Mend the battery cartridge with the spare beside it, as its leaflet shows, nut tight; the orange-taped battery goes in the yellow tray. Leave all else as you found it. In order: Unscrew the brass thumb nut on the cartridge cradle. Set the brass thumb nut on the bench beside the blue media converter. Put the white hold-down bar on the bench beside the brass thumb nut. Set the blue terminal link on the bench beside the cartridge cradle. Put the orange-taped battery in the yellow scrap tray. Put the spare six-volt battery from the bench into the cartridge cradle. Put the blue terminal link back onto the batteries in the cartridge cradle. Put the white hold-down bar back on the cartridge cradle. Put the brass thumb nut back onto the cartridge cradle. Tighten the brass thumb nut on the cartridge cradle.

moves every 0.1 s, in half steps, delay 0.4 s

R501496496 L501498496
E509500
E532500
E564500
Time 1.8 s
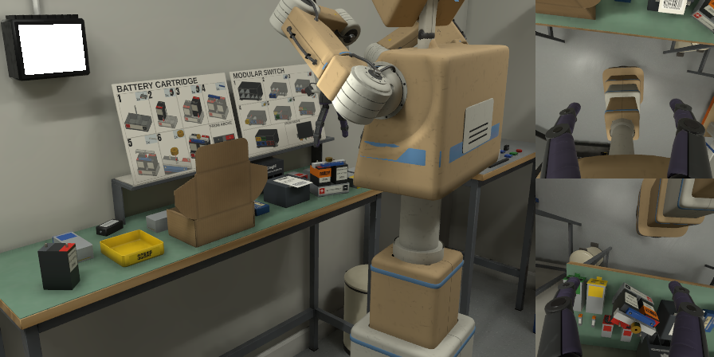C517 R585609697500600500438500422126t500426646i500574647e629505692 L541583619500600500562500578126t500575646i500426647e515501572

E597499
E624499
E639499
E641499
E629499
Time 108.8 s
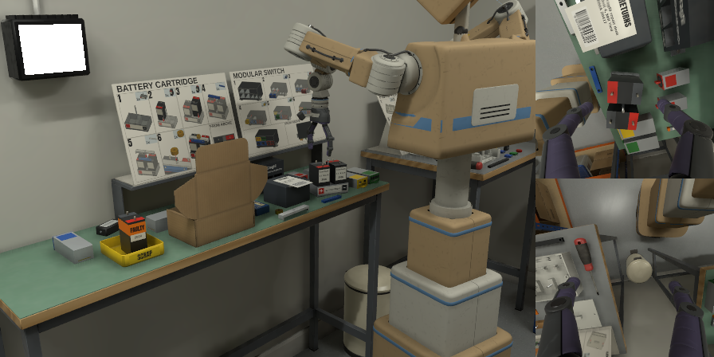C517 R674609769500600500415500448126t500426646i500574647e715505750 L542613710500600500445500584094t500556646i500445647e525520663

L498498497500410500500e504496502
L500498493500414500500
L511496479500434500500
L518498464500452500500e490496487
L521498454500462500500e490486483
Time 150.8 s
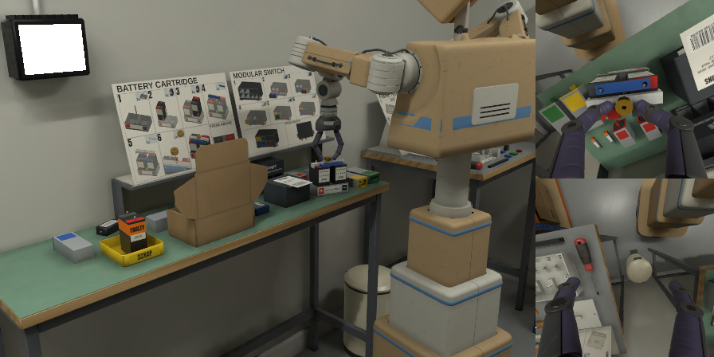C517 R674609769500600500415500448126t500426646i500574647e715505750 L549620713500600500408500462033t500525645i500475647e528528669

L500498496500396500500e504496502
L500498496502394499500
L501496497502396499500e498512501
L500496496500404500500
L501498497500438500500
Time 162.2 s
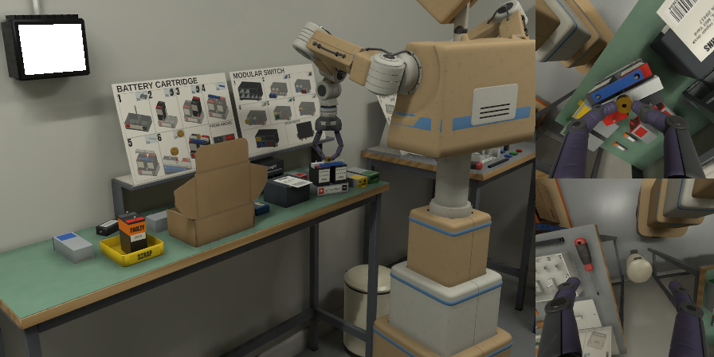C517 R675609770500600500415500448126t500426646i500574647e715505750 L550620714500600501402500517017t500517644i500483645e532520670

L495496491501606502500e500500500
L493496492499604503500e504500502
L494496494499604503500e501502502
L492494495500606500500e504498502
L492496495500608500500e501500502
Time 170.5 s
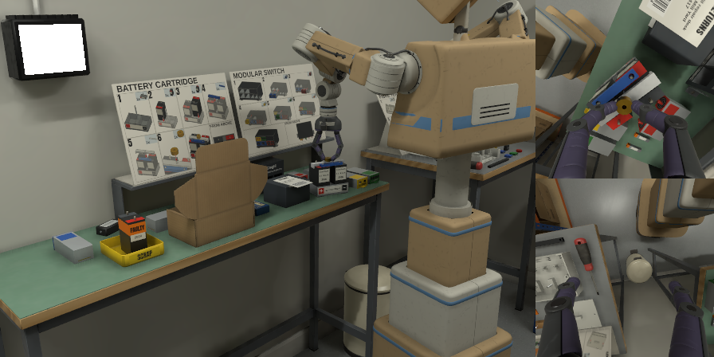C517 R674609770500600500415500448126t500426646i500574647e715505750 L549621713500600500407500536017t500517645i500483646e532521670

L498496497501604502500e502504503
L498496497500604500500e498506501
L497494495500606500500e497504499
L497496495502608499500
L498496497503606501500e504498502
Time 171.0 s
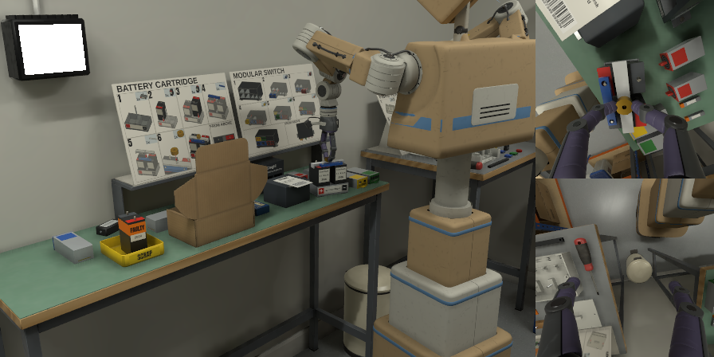C517 R674609770500600500415500448126t500426646i500574647e715505750 L550621713500600500480500598017t500517645i500483646e532520670

L498494497501606502500e500500500
L498496497500604500500
L498496497500604500500e501502502
L498494497500606500500
L498496497500606500500
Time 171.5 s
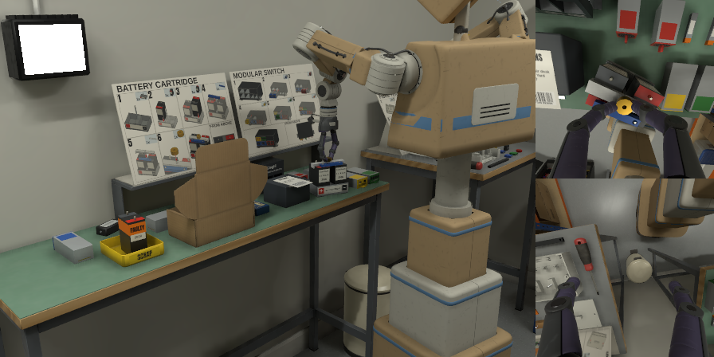C517 R675609770500600500415500448126t500426646i500574647e715505750 L550621713500600500571500571017t500517645i500483646e532520670

L498496497502606499500
L498494497502582499500
L498494497500542500500
hold
hold
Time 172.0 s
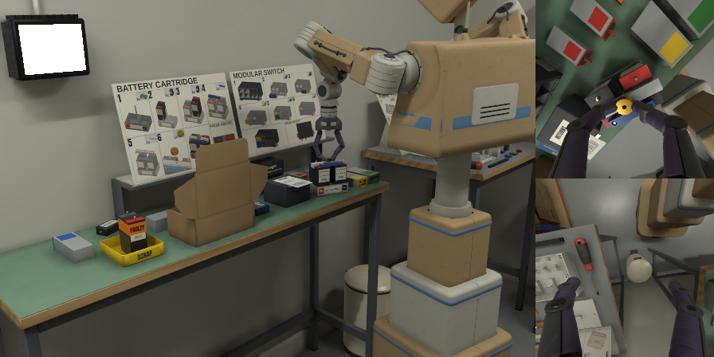C517 R674609770500600500415500448126t500426646i500574647e715505750 L550621713500600499600500490017t500517645i500483646e533519671

L498496497502494499500t500470483i500545470
L498496497502490499500t500489496i500518493
L499494498500488500500t500501500i500499500
L499496498500480500500t500503500i500497500
L499496498500448500500t500504500i500495500
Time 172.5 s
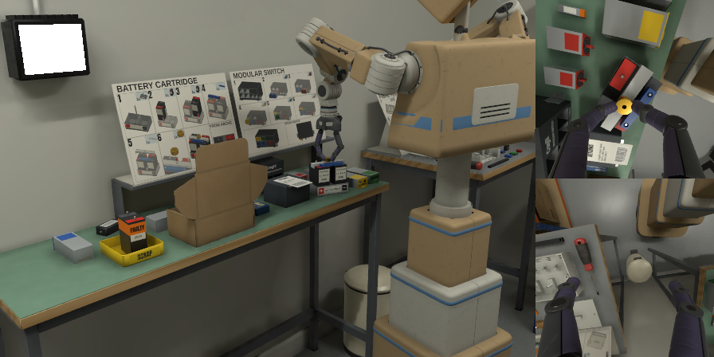C517 R674609770500600500415500448126t500426646i500574647e715505750 L550621713500600500584500445017t500517645i500483646e534517671

L500496496500414500500t500505500i500494500
L500498496500400500500t500505500
L500500496500398500500t500502500i500497500
L501498497500394500500i500499500
L501498497500394500500
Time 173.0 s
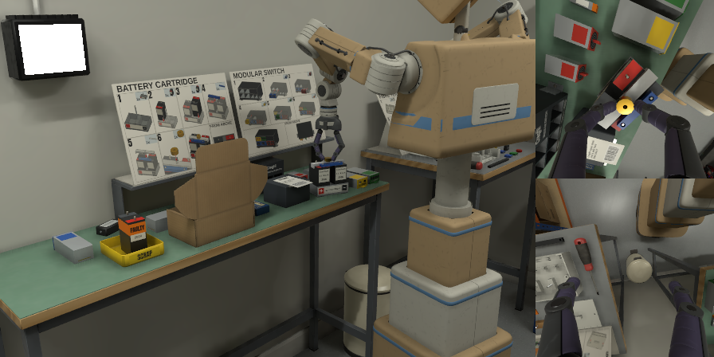C517 R674609770500600500415500448126t500426646i500574647e715505750 L549621713500600500591500459024t500521646i500480646e533518670

L500498496500392500500
L500498496500394500500
L500498496500394500500
L500498496500394500500
L500498496500394500500e498514501
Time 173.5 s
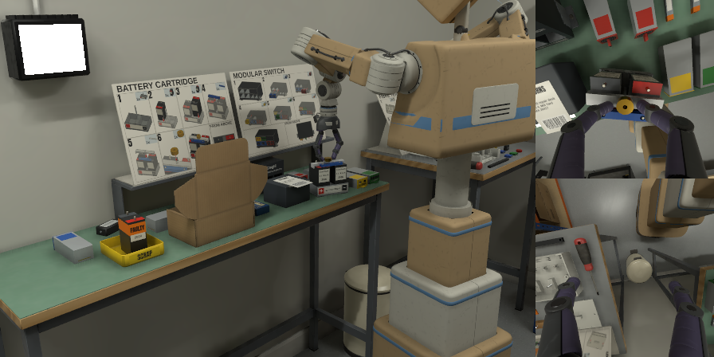C517 R674609769500600500415500448126t500426646i500574647e715505750 L549621713500600500582500558033t500525646i500475647e530524670

L501498497500394500500e501502502
L501498497500396500500
L501498497500396500500e505500504
L498498497500394500500
L498496497500394500500e504496502
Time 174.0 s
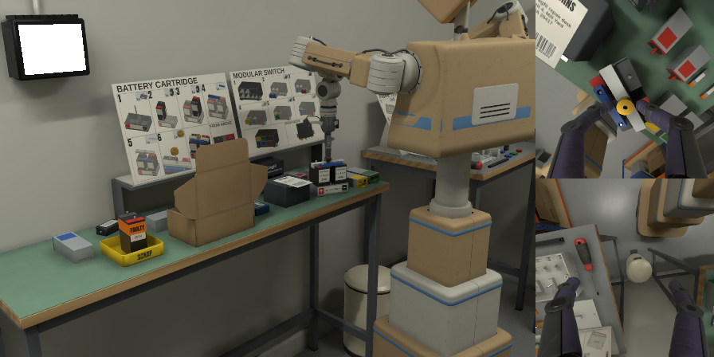C517 R674609770500600500415500448126t500426646i500574647e715505750 L549621713500600500496500600033t500525646i500475647e528529669

L500498496500392500500
L501496497500394500500e505500504
L500498496500396500500
L500498496500402500500e504494502
L500498496500436500500
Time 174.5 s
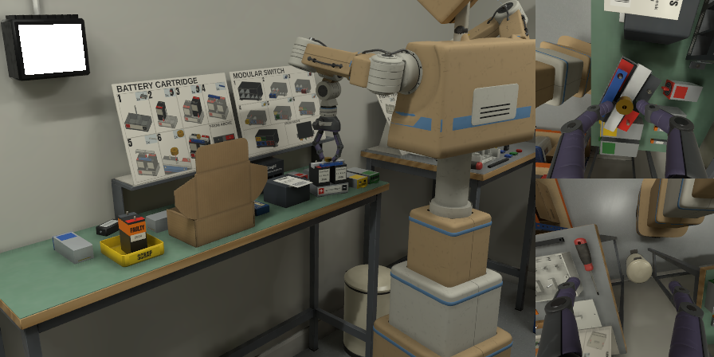C517 R674609770500600500415500448126t500426646i500574647e715505750 L549621713500600500415500553033t500525646i500475647e528529669

hold
hold
hold
Lt500496500i500505500
hold
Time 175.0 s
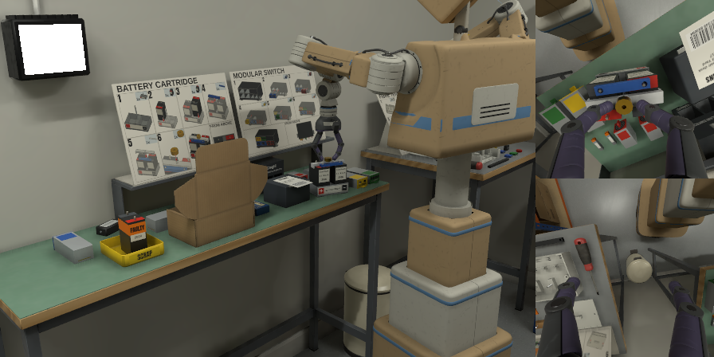C517 R674609769500600500415500448126t500426646i500574647e715505750 L549621713500600500404500473033t500525646i500475647e528528669

Li500505500
Lt500496500i500505500
Lt500496501i500501500
hold
Lt500486494i500523490
Lt500472484i500544473
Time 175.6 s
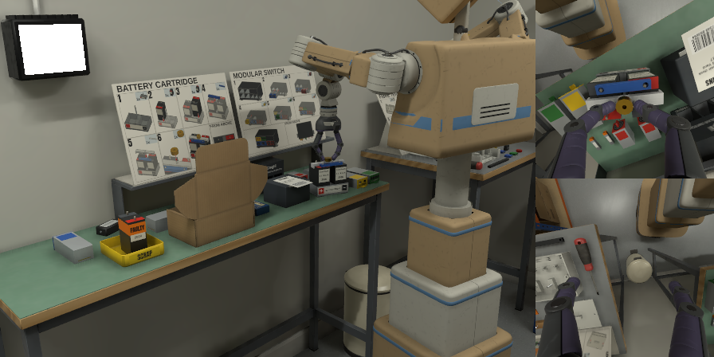C517 R674609770500600500415500448126t500426646i500574647e715505750 L550621713500600500405500470024t500521646i500480647e528528669

Lt500462473i500555455
Lt500465477i500552460
L498496501502522499500t500464477
L498496501502564499500t500464476i500553457
L500496500501596502500e512476504
L500496500501606502500
L500496500500606500500
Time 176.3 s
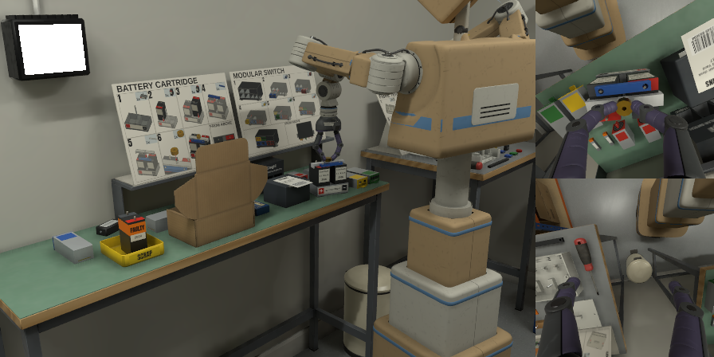C517 R674609769500600500415500448126t500426646i500574647e715505750 L550621713500600499405500470017t500516644i500482646e528528669

L502496499502608499500
L502496499503608501500
L503496498501606502500
L503496498500604500500
L503496498500606500500e504498502
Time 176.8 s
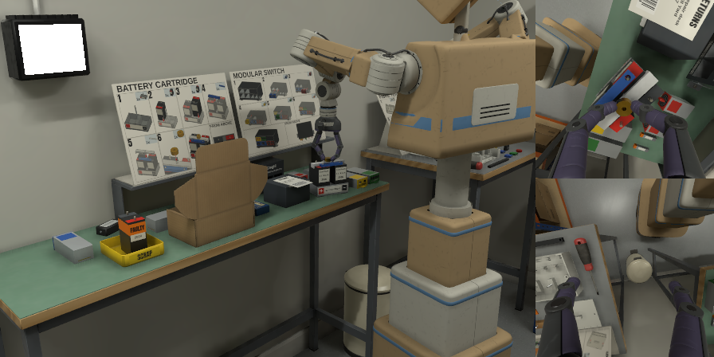C517 R674609769500600500415500448126t500426646i500574647e715505750 L549621713500600499407500537017t500516644i500482646e530524670

L502496496502606499500
L502496496502608499500e501502502
L503496493500606500500e501504502
L501496495500604500500
L501496495500606500500e501500502
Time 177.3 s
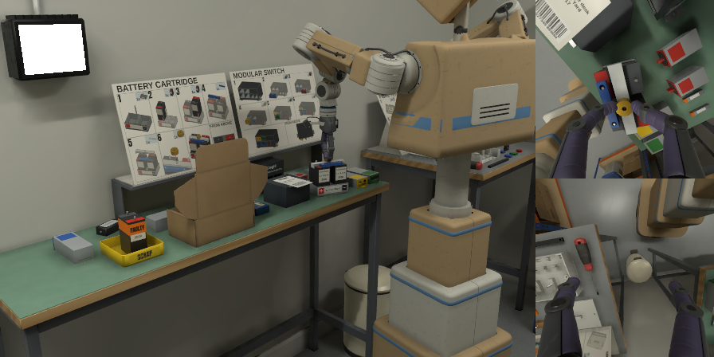C517 R674609770500600500415500448126t500426646i500574647e715505750 L549621713500600500490500600017t500517644i500482646e532521670

L500496493500604500500e496508500
L500496493500584500500
L499496491500542500500
hold
hold
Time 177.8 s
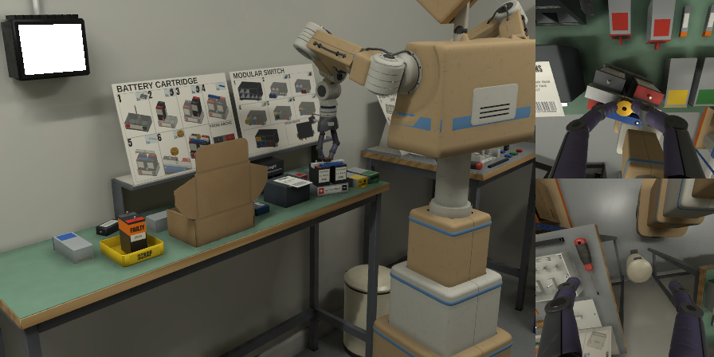C517 R675609770500600500415500448126t500426646i500574647e715505750 L549621714500600500578500563017t500517645i500483646e532520670

hold
L497496495500532500500
L497496495500562500500e498508501
L497496495500562500500
L497496495500546500500
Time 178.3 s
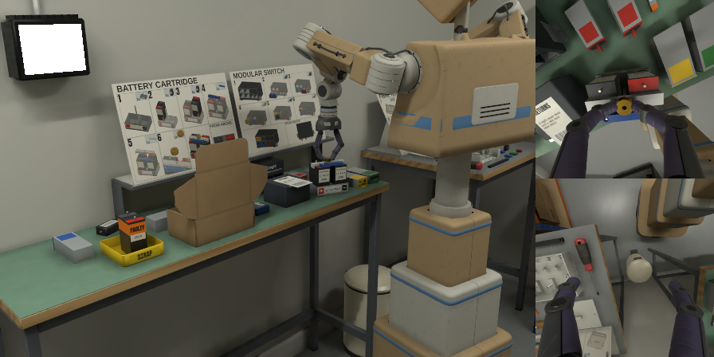C517 R675609769500600500415500448126t500426646i500574647e715505750 L550621714500600500596500529018t500517645i500483646e532520670

L497496495500526500500
hold
hold
Lt500470483i500544472
Lt500489496i500517494
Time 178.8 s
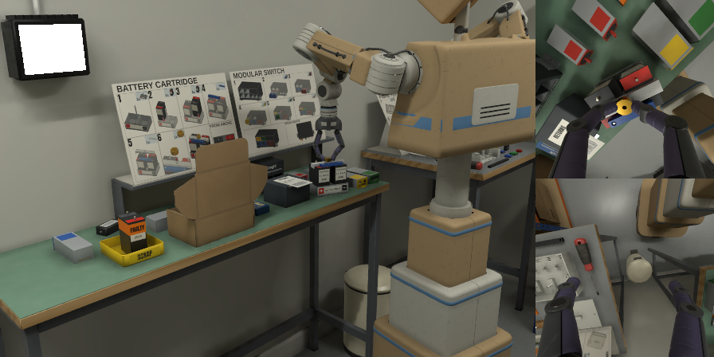C517 R674609769500600500415500448126t500426646i500574647e715505750 L550621713500600500600500493017t500517645i500483646e532520670

Lt500501500i500499500
Lt500503500i500497500
Lt500504500i500495500
L498494497500498500500t500514500i500485500
L501476497500490500500t500516500
L502454496500480500500t500510500i500490500
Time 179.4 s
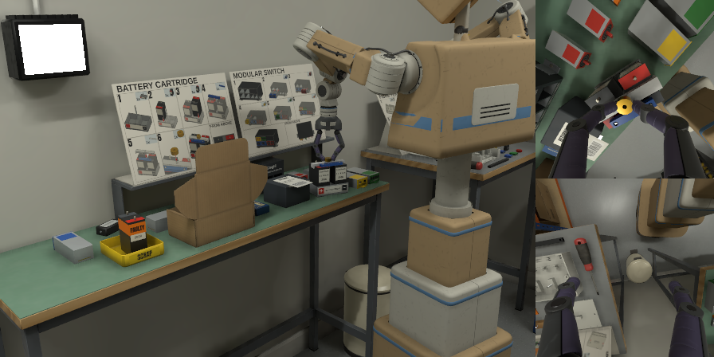C517 R674609769500600500415500448126t500426646i500574647e715505750 L550621713500600500599500485020t500519645i500482646e532520670

L506440487500472500500
L510436478500468500500t500499501
L518440464500468500500
L525446452500466500500
L527452448500468500500
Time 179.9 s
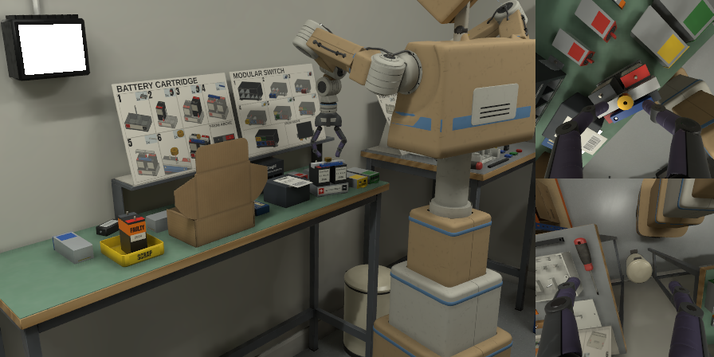C517 R674609770500600500415500448126t500426646i500574647e715505750 L549618713500600500600500490048t500534645i500469646e532517669

L528454450499470498500
L523464460499476498500
L516476472497482499500
L508488483
hold
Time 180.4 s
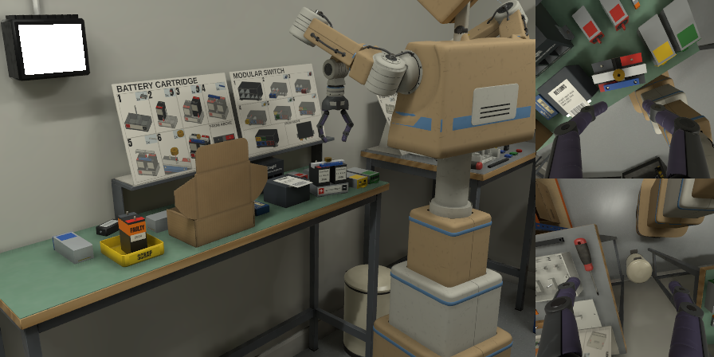C517 R674609769500600500415500448126t500426646i500574647e715505750 L555601704499600501597500523050t500534646i500467646e529508661

L499498498500500500500
hold
L500498496
hold
hold
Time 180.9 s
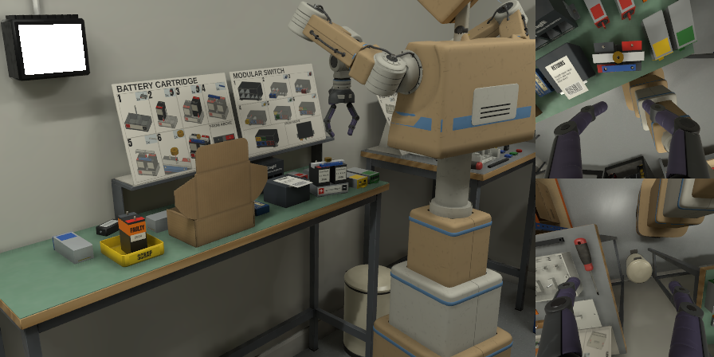C517 R674609770500600500415500448126t500426646i500574647e715505750 L559596698500600500593500536050t500534646i500467646e528505658

hold
hold
hold
hold
hold
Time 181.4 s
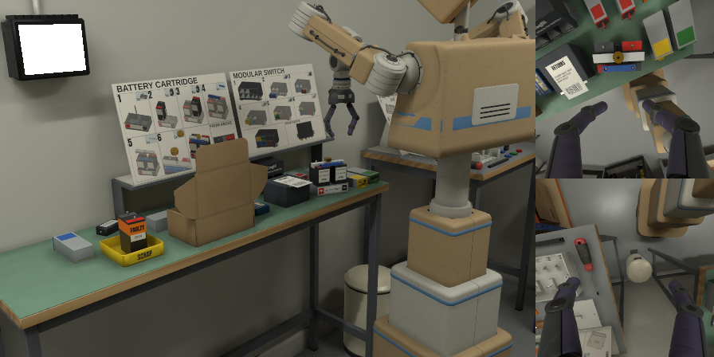C517 R674609769500600500415500448126t500426646i500574647e715505750 L559596698500600500593500536050t500534646i500467646e528505658

hold
hold
hold
hold
hold
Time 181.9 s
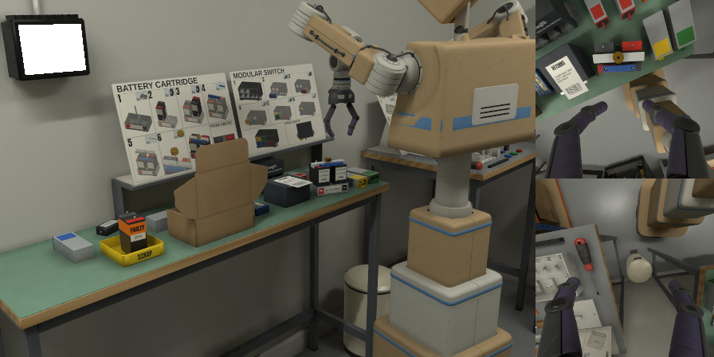C517 R674609769500600500415500448126t500426646i500574647e715505750 L559596698500600500593500536050t500534646i500467646e528505658

done
